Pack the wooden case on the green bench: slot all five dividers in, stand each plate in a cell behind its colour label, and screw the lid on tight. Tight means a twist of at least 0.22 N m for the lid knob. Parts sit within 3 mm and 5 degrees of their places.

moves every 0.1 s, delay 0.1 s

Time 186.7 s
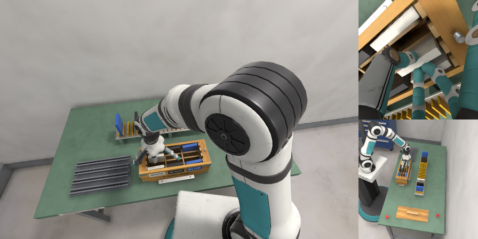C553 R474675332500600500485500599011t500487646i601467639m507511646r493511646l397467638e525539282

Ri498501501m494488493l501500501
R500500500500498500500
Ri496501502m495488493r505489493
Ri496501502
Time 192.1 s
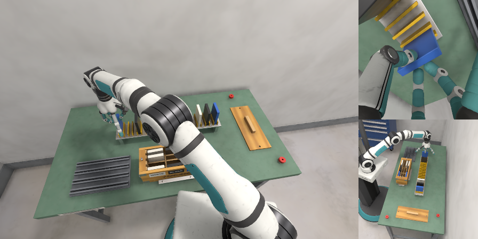C553 R421661375500600500401500484018t500485647i613463629m510514647r490515646l388464629e496577307

Rt500500499m500500499r502496500
Rt500505497m498496497r501498498
Rt500510494i496501504m495492495r504494496l504501503
Rt500516491i494502505m492488493r507491493l506502505
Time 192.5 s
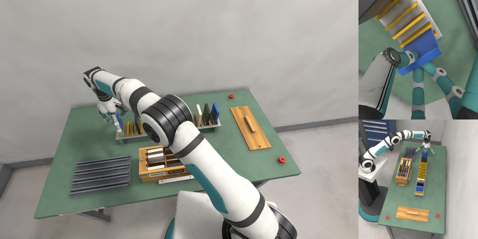C553 R421661375500600500401500484015t500485647i613463629m509513647r491513647l388464629e496577307

Rt500516490i494502505m492488492r507489493l506502505
Ri494502505l506502505
R501498498i494502505l506502505
R501497498t500515491i494502505m494488493l506502504
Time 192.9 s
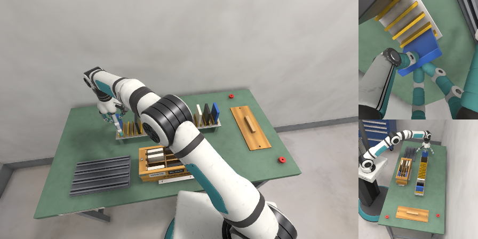C553 R421661375500600500401500484012t500488646i607465634m507512646r492512646l393465634e496577307

Ri494502504l506502504
Ri494502504l506502504
Ri494502504m494487493l507502504
Ri493502504l507502504
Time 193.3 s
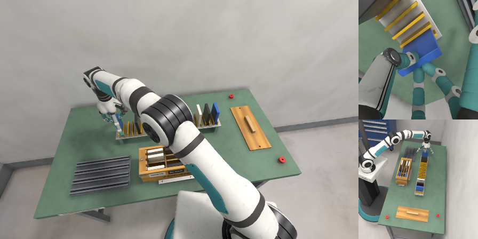C553 R421661374500600500401500484012t500488646i599468640m507512646r492512646l401468639e496576307

R501494498i495502503l507502504
R501485498
R502476491500503500500i497501501m494487492l504501502
R505470478500509500500
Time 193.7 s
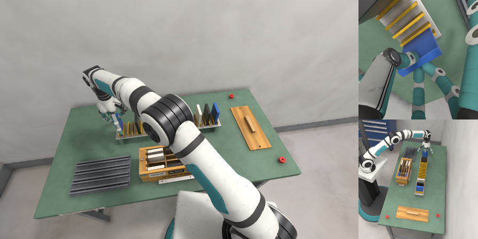C553 R421658374500600500401500484012t500488646i593470643m507512647r492512646l408470644e496576307

R508470466500515500500
R512473458500519500500i498501501r505489493
R522480461500521500500
R535487470500522500500
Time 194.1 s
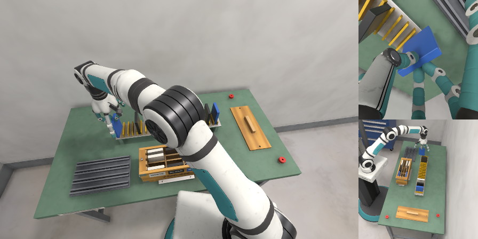C553 R424647362500600500400500504012t500487646i591471644m507512647r492512646l411471645e502561297

R546493480499522500500
R550496487499521500500
R551497489499521499500
R551497490499520499500
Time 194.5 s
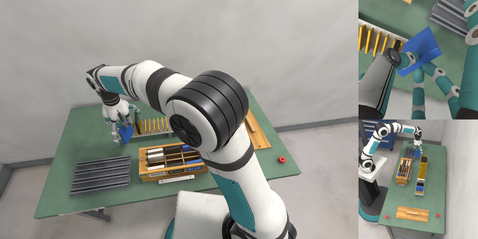C553 R442644352499600501407499536011t500487647i589471645m507512647r492512646l411471645e515546288

R551497489500520499500
R552498489500520499500
R552498490499520500500m495487492
R551497490499520500500
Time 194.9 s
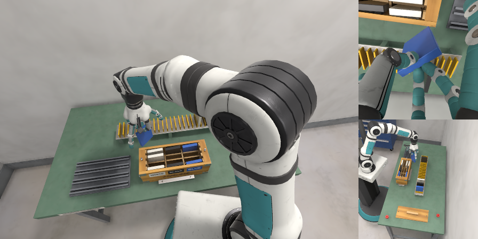C553 R464643348500600500422500563011t500487647i589471645m507512647r492512646l411471645e528538281

R551497490500520499500
R551498489500520499500
R551498489500520499500
R551498490500520499500
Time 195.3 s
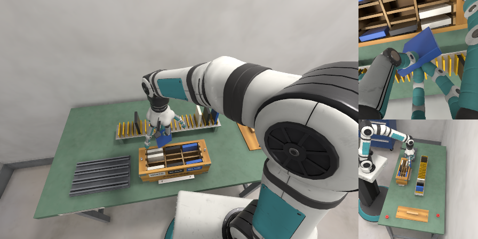C553 R487643344499600500445500584011t500487647i589471645m508512646r492512646l411471645e540533272

R551498490500520499500
R550498490499519499500
R542500491499516499500
R528505494500511499500
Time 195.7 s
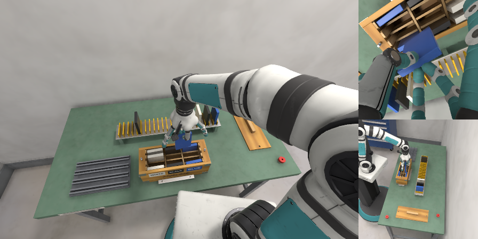C553 R508643341500600500473500596011t500487647i589471645m508512646r492512646l411471645e549530261

R514506497500506499500m496486493r504489494
R505503499
hold
hold
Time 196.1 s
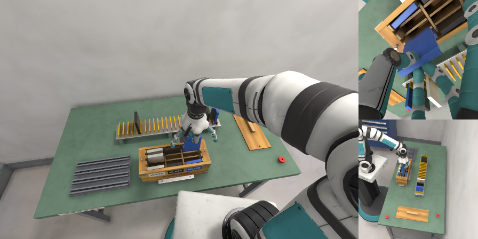C553 R516645339500600499484501599012t500487647i589471645m508511647r492512646l411471645e551530259

hold
hold
R501499500
R501500500
hold
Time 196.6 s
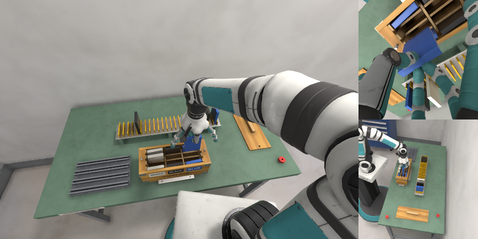C553 R516645339500600499484501599012t500487647i589471645m508511647r492512646l411471645e551530259

hold
hold
R501500500500500501500
R501501500500501502500
R502502500500501502500
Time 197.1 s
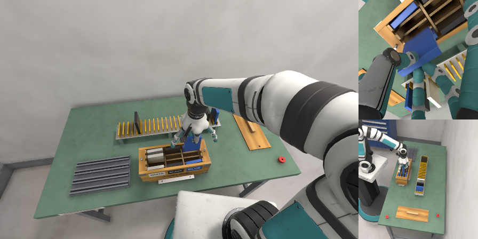C553 R516646340500600499484501599012t500487647i589471645m508511647r492512646l411471645e550530260

R502503500500501502500
R501510499
R501519499
R501531499
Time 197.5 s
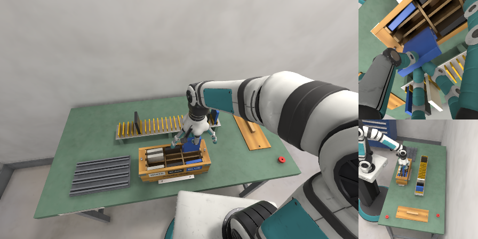C553 R516648340497600499485501599012t500487647i589471645m508511647r492512646l411471645e550530261

R501540499
R502542497502500501500
R502538496504500501500
R502527495504500501500
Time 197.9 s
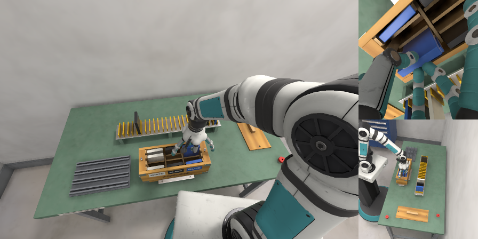C553 R517667339497600500485499599011t500487647i589471645m508511647r492512646l411471645e546532271

R502516496
R501509498m496486492r503488494
R501507499501500500500
hold
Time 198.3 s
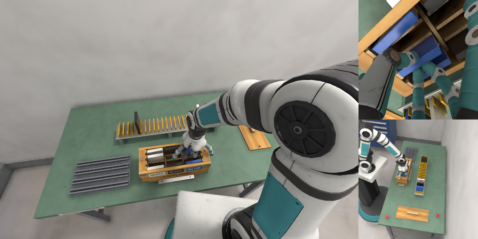C553 R517674338496600503485496599012t500487647i589471645m508511647r492512646l411471645e544533276

hold
hold
R501499499t500508496m498493496r502494497
Rt500501500m500500501r501500500
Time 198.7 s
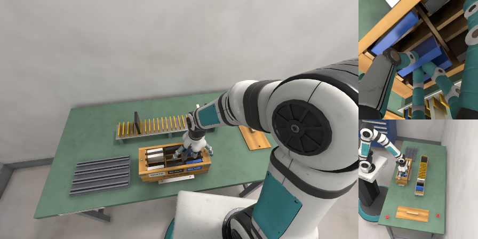C553 R517675338496600504485496599011t500487647i589471645m508511647r492512646l411471645e544533277

Rt500499500m500501500r500501500
Rm501501500r499501500
Rt500500499
Rt500499499m501501499r498501499
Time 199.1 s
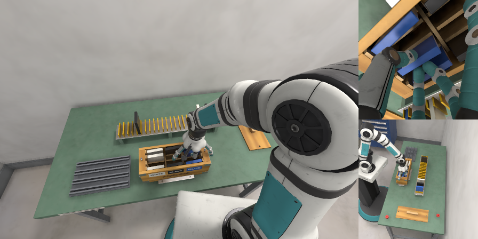C553 R517675338496600504485496599015t500485648i589471645m508513647r492513646l411471645e544533277

Rm501501499
Rr499501500
R501498499m501500500r500500501
R501495499t500499500i506498497l494498497
R501492500i513496492l486496492
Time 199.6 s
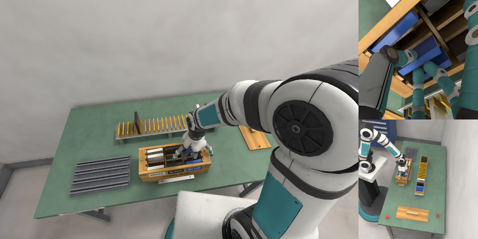C553 R517675338496600504485496599018t500484647i589471645m510514646r490514646l411471645e544533276

R501491500i513496492l485495491
R501493499i513496491l486496490
Ri510496493l489497492
Ri508497494l492498494
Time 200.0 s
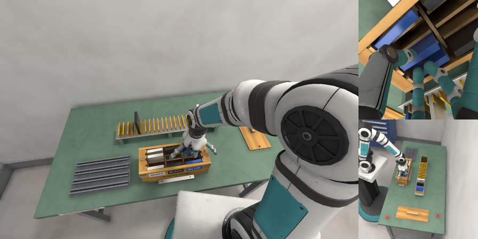C553 R517672338496600504485496599018t500483647i602467637m510514646r491514646l396466636e545533274

Ri506498495l495498496
Ri504499496l498499498
R500499500499500499500i503499497
R500500501
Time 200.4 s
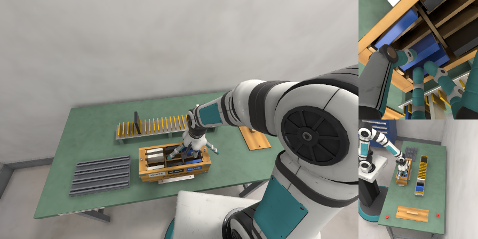C553 R517672338497600503485496599018t500483647i611464630m510514646r491514646l388464630e545533274

R500501502498500498500
R500501502498500498500
R499502501498500498500
R500503499
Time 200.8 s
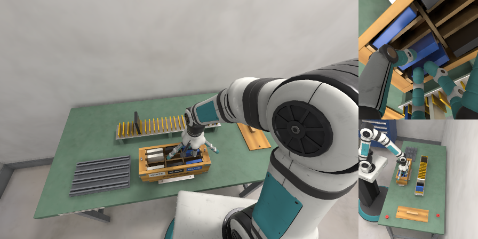C553 R516672339499600501485499599018t500483647i612464629m510514646r491514646l388464630e544533276

R501504499
R501505499
R501505500
R501504500
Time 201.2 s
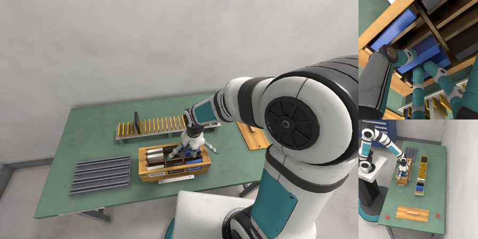C553 R516675339500600500485500599018t500483647i612464629m510514646r491514646l388464630e542534279

R501503499
hold
Rm500502501
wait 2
Rt500504500m499499501r501497500
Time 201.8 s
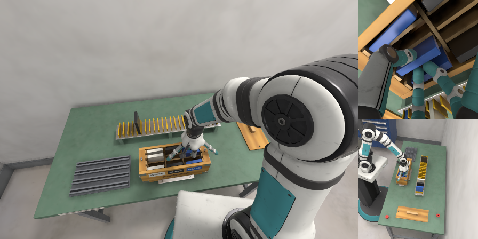C553 R516676339500600500485500599017t500483647i612464629m509512646r491513646l388464630e542534280

Rt500505500m498497501r502496500
Rt500505500
Rt500503498m499499499r501498499
Rt500509495i498501502m496494496r504495496l501500501
Rt500514491i495501504m493490492r507491493l504501503
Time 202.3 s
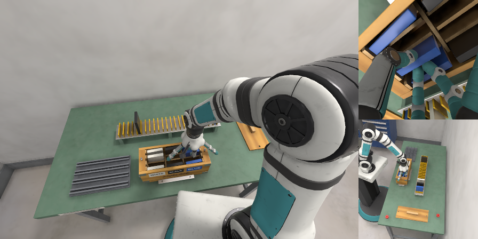C553 R516676339500600500485500599014t500485648i612464629m508512647r491512647l388464630e542534280

Rt500516490i494502505m492489492r507489492l507502506
Ri494502505m492488492r507489493l507502505
R501498500t500515491i494502505l506502505
R501496500i494502505m493488492l506502505
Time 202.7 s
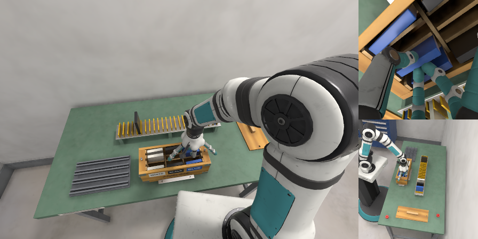C553 R516676339500600500485500599011t500486646i607465634m507511646r493511646l394465635e542534280

R501495500500499501500i494502504l506502504
R500495499500498501500i494502504l504501503
R500497499500498500500i493502504r506489493l501501501
R500499500501498500500i493502504m494488492
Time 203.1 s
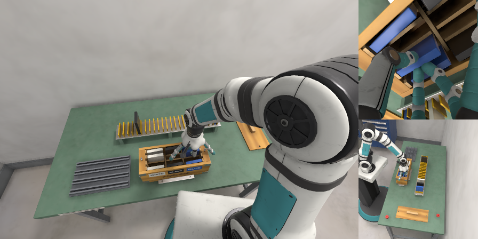C553 R516675339499600500484500599011t500486646i600468639m507511646r493511646l403468642e542534279

Ri493502504
Ri494502503
R501499499
hold
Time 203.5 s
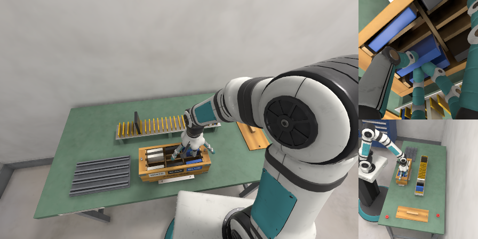C553 R516675340499600500482499598011t500486646i592470643m507511646r493511646l400468640e542534279

hold
Rt500508496m497494497r503494497
R501499499t500499500i501500500m500499500r500499500
Rm500501500r500501500
Rm500501500r500501500
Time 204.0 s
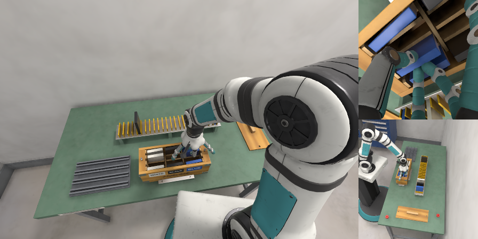C553 R516675340499600501482499598012t500485647i590471644m508511646r492512646l400468640e542534279

Rt500500499m501501499r499501499
hold
R501498499
R501495499i507498496m501501500r499501500l496498497
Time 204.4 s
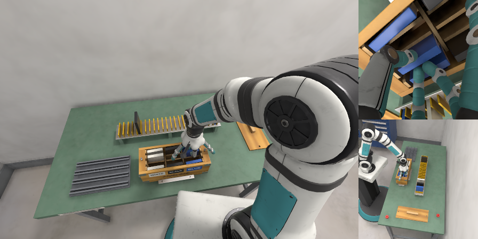C553 R516675340499600501482499598015t500484646i591470644m508512646r492513646l400468640e542534279

R501492499i513496492m501501501r499501501l494498496
R501491500t500499500i513496492
R501494499i512496491l496499496
R501497499i510496492l496499497
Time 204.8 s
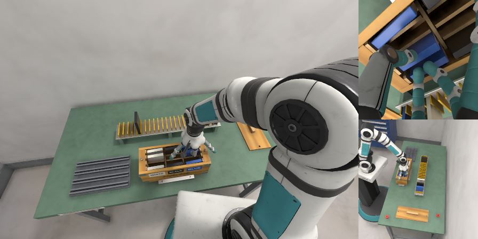C553 R516672340499600501482499598017t500484646i602467638m509513646r491514646l397467638e543533277

Rl490497491
Ri505498496
Rl493497494
R501494500500499500500i501500499
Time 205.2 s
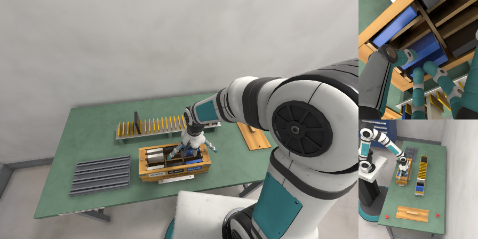C553 R516672340499600500482499598018t500483646i611464631m509514647r491514647l393465634e543533276

R501486501500498500500l496499496
R505480509500492500500t500496500m503503500r497503500l498500498
R510478520500483500500t500495500i502499498m503504500r497504500l499500499
R513481529500476500500m503504500r497504500
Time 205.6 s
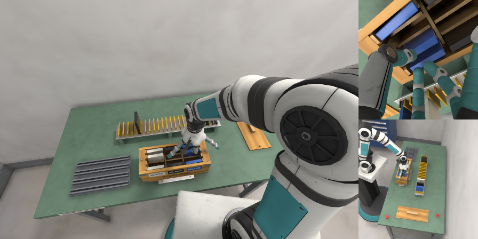C553 R516668340500600500479499598018t500483646i611464631m510514647r491514647l388464630e545533274

R515487533500473499500i503499497
R516491534500472499500i501500499
R516492534500472500500
R515492534500473500500i501500499
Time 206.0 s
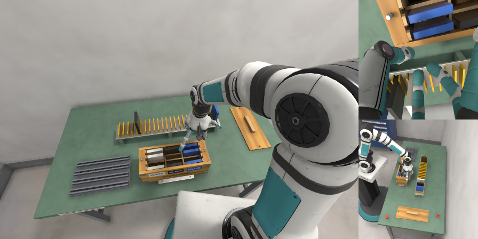C553 R523660355500600500441500581028t500478646i612463630m513518647r487518646l387464629e545534279

R515491533500472500500
R515491533501472500500
R516491533501472500500
R516492533501472500500
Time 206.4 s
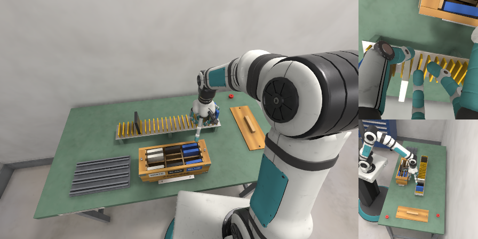C553 R529657371499600500413500549028t500478646i611464631m513518647r487518646l387464629e546537288

R515492534501472500500
R515491533501473499500
R515491532501473499500
R513495527501477500500
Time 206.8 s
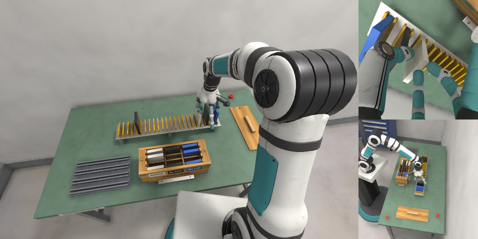C553 R535653386500600500400500509028t500478646i611464631m513518647r487518646l387464629e547541297

R509502518500484500500
R505504509500492500500
R502502503501497500500
R501500499
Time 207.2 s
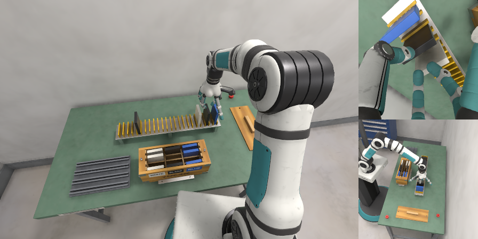C553 R539654395500600499401500484028t500478646i611464631m513518647r487518646l387464629e548546304

hold
hold
R501506499
R501513498
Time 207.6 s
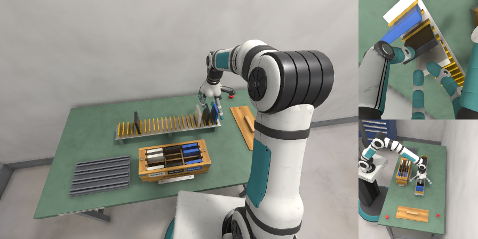C553 R539654395500600500401500483028t500478646i611464631m513518647r487518646l387464629e548545304

R501516498
R501513499t500501500m499499500r501499500
R501508499t500504500m497496500r503496500
R501504499
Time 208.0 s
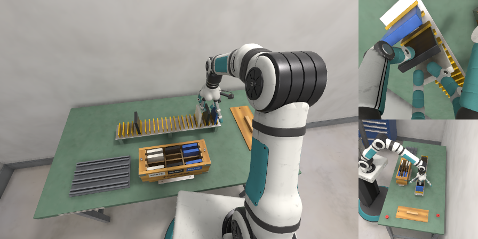C553 R539659395500600500401500483028t500478646i611464631m513518647r487518646l387464629e548547306

Rt500504500m497496500r503496500
Rt500504500m497495500r503496500
Rt500504500m497496500r503496500
Rt500504501m497495500r503495500
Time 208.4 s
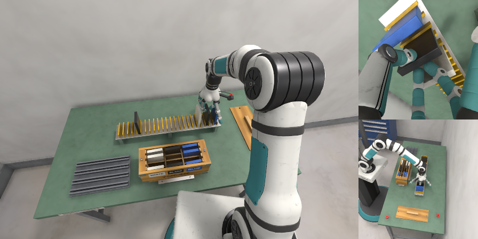C553 R539661395500600500401500483017t500483646i611464631m510513647r490514647l387464629e547547307

Rt500499500m499499499r503495499
Rt500504498m497496498r502497498l501500501
Rt500510494i499500501m495492495r505493495l505501504
Rt500516490i496501504m493489492r507491492l506502505
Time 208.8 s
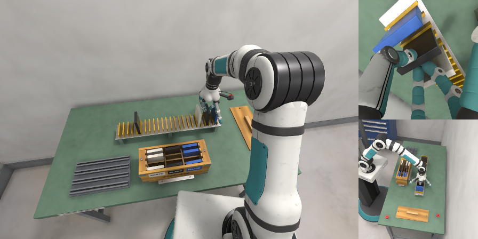C553 R539661395500600500401500483013t500483647i611464631m508511647r492511647l387464629e547547307

R501497498t500516490i493502506m493489492r507490492l506502505
R501490499i493503506r507489493l506502505
R501481497500501500500t500515492i494502505m493488493l506502505
R503474486500506500500i495502504r506489493l506502504
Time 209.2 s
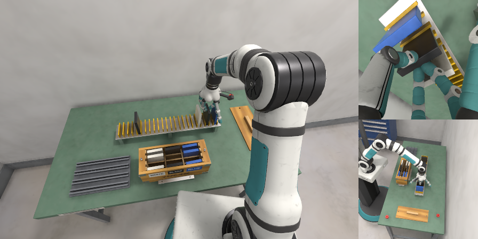C553 R539660395500600500401500483010t500486646i605466636m507510646r493511646l394465635e548547306

R505470473500512500500l506502504
R505472462500517500500t500515491l506502504
R502477457500520500500l507502504
R492484458499524500500i499500501m494488492l507502504
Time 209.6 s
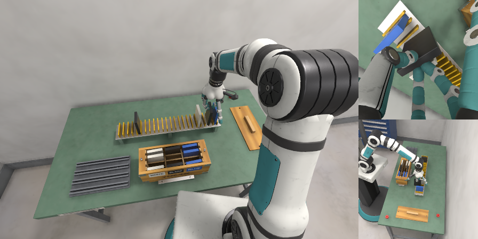C553 R540649385500600501400500499010t500486646i601467640m507510647r493510646l401468640e549539294

R481489461499526500500l507502504
R471494466499527500500l506502503
R466497469499527500500
R465498470499527500500
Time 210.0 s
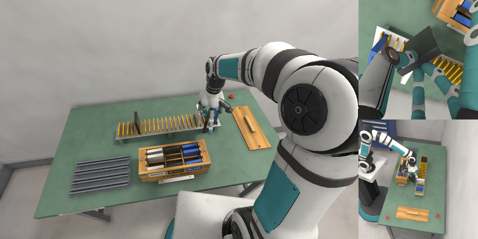C553 R535644370500600500405500532010t500486646i599468640m507510647r493510646l408470644e548534279

R465498470500527501500
R465497470500527501500
R465497470499527500500
R465498470499527500500m495488493r505488493
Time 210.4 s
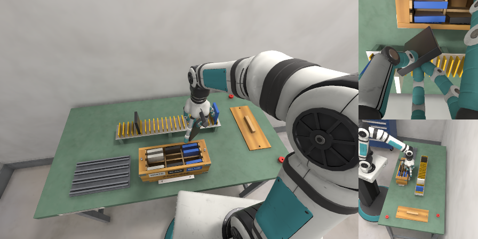C553 R519644357500600500426500567010t500486646i599468640m507510647r493510646l411471645e547532271

R465498471500527501500
R466498471500527501500
R468499472499525501500
R477503480499518500500
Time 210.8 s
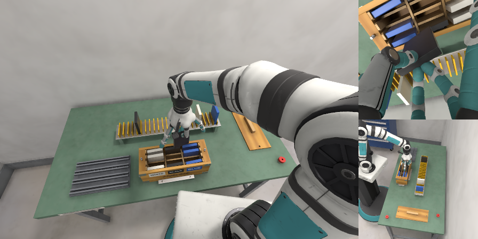C553 R502643342501600500464500593010t500486646i599468640m507510647r493510646l411471645e546531265

R487506488500511500500
R495505495500505501500
hold
hold
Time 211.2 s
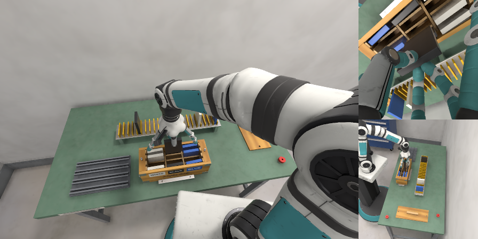C553 R495645336501600500483500599010t500486646i599468640m507510647r493510646l411471645e546531265

hold
R501501499499501501500
R501505500
R501512500500501501500
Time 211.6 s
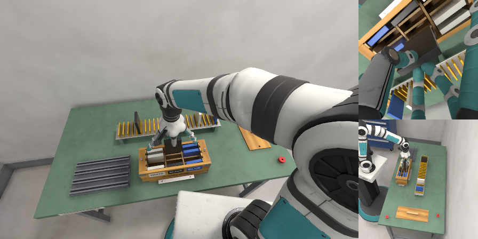C553 R495646336500600499483501599010t500486646i599468640m507510647r493510646l411471645e545531265

R501520499
R501531499
R501539499t500516490m496487493r504488493
R502542497502500501500
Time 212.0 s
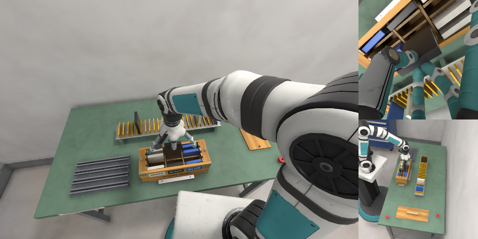C553 R495655337499600499484501599010t500486646i599468640m507510647r493510646l411471645e542532270

R502538495505500501500
R502527495
R502516497
R501510499501500501500
